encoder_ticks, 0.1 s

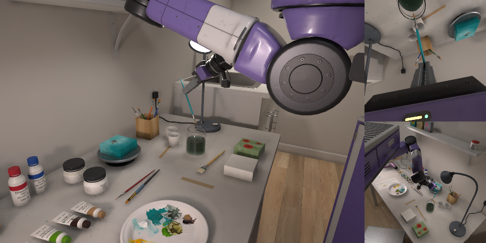R joints 49 112 103 123 123 91 60, 328 -568 263, 43 -63 -64, 83 56 0, 5. Torso joints 348. Camera 641 320 481, -30 -89 -35, -95 31 1
2606,3319,3218,3445,3449,3081,2730,5,348

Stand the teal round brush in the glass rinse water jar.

2610,3313,3225,3447,3457,3083,2722,0,348
